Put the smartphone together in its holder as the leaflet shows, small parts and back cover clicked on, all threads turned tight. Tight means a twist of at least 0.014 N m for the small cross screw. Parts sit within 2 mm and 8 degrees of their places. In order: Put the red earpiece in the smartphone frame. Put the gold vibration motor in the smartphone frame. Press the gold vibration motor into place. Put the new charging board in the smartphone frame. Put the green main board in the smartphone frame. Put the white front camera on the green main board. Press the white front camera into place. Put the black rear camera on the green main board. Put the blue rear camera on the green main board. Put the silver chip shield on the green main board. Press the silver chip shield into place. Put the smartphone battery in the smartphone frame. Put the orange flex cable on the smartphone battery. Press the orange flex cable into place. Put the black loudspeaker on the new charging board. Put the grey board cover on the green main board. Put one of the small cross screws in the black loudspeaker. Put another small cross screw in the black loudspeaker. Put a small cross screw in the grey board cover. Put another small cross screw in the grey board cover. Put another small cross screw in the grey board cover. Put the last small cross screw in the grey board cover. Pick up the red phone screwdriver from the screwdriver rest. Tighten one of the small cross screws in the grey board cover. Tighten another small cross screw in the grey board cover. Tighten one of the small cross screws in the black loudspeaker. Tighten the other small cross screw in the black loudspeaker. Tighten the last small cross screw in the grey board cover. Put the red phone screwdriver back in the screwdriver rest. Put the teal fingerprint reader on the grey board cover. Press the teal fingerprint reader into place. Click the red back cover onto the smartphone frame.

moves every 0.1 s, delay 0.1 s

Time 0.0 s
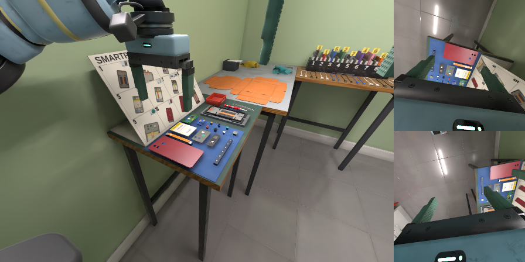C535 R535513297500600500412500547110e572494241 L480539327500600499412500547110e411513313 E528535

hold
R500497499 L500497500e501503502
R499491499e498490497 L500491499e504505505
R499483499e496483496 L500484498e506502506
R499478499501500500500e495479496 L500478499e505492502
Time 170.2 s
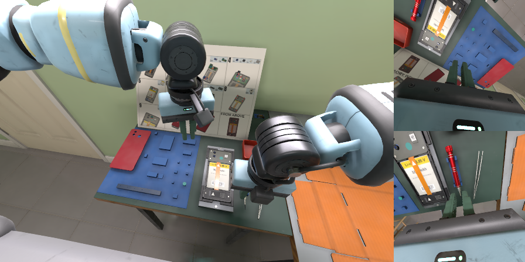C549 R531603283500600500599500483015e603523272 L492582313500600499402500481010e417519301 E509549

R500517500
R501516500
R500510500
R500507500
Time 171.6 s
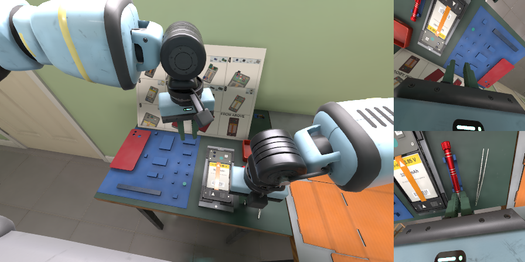C549 R531611282500600499599499483007e602528274 L492582313500600499402500482028e417519302 E509549

R500497500
R501493500
R502487501e502489496
R503481502
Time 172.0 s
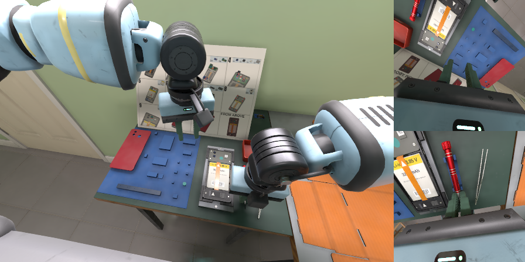C549 R532609282500600500599500483007e603526273 L492582313500600499402500482030e417519301 E509549

R505479506504495504500
R509482511511487512500
R512485514517480518500
R512487515520477520500
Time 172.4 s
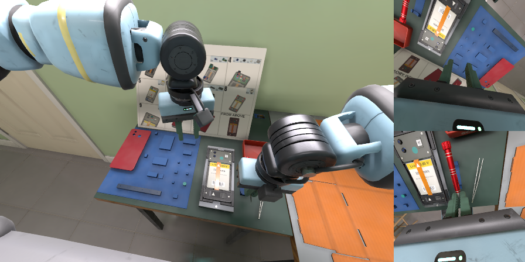C549 R534601285492599507599508493007e610524267 L493582313500600499402500482030e417519301 E509549

R511489515521476521500e548520447
R511489514520477520500e540520447
R510489512518479519500e530521453
R508490510516482516500e520517463
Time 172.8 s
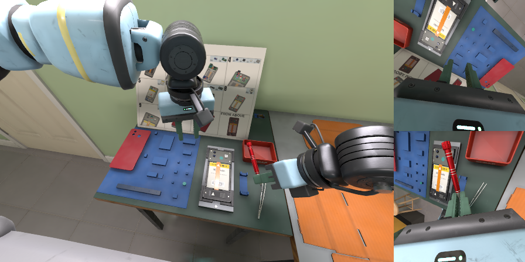C549 R539596291457586526588534533007e630532245 L492581313500600499402500482030e417519301 E509549

R507492509514484514500
R505492508513485513500
R503493507513485513500e506526483
R501494506514484513500e504530487
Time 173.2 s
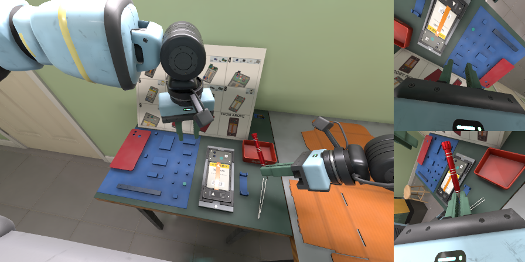C549 R542593295432568529567542561007e637539232 L492582313500600499402500482030e417519301 E509549

R501495505514484513500e502532489
R499494504514484514500e499534493
R499494504514483514500e497531498
R499494504515483515500e494527504 L502500500
